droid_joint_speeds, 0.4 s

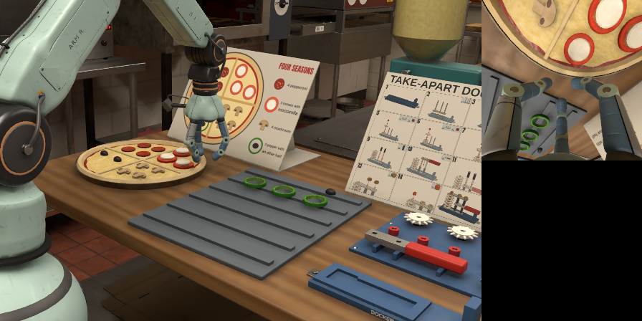R joints -12 33 89 -1 51 7, 529 114 62, 0 1 -100, 100 9 1, 36, tips 0 -26 147, 22 13 147, -23 13 147. Torso joints 289. Base. Camera -391 -812 500, 71 62 -33, 67 -74 3

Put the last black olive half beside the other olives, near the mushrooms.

[0.41, 0.12, -0.25, 0.07, 0.11, -0.47, 0.75, 0.000, 0.000, 0.000, 0.000, 0.000, 0.000, 0.000, 0.000, 0.000, 0.000, 0.000, 0.000, 0.000]
